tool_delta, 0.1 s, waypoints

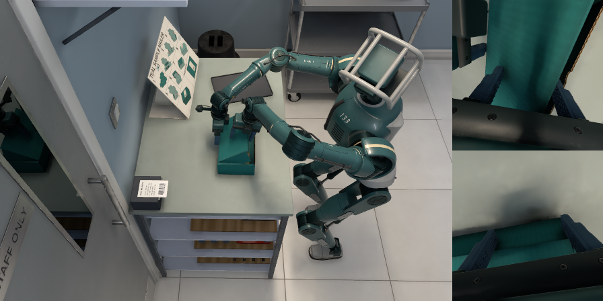R -58 1373 1067, -8 100 0, 2 0 100, 96. L 45 1315 1000, -24 97 1, 97 24 -3, 71. Base. Camera 1438, -1 82 58, 100 1 0

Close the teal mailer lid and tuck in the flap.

R501501500500501500500 L500501503499500499499 B500500500
